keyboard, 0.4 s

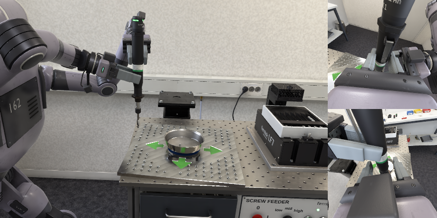R -87 234 893, 93 32 20, 21 -1 -98, 60. L -78 178 899, 12 36 -92, -99 0 -13, 36. Camera 526, 1 36 93, 100 -3 0

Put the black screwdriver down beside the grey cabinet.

R> a56 r18 s38 L> a1 f4 w5 i2 l2 x10
